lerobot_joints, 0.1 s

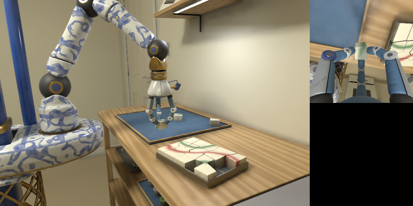R joints -3 23 -41 115 19 49 58, 399 -211 92, 0 0 -100, -29 -96 0, 29, tips 0 -24 146, 19 11 147, -18 10 146. Torso joints 528. Base. Camera 64 -911 310, 40 89 -19, 91 -42 -4
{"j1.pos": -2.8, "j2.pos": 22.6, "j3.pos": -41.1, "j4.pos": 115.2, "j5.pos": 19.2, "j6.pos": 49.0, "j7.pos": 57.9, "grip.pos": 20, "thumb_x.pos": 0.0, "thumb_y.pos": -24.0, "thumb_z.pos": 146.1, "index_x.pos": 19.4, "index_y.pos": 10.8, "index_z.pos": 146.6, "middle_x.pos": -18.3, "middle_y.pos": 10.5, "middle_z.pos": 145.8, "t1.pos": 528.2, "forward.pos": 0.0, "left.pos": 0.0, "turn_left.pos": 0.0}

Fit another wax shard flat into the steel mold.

{"j1.pos": 6.7, "j2.pos": 26.6, "j3.pos": -40.8, "j4.pos": 108.0, "j5.pos": 21.1, "j6.pos": 53.1, "j7.pos": 49.9, "grip.pos": 10, "thumb_x.pos": 0.0, "thumb_y.pos": -17.6, "thumb_z.pos": 143.5, "index_x.pos": 12.0, "index_y.pos": 5.1, "index_z.pos": 143.3, "middle_x.pos": -12.8, "middle_y.pos": 7.8, "middle_z.pos": 143.1, "t1.pos": 528.2, "forward.pos": -0.1, "left.pos": 0.2, "turn_left.pos": 0.0}
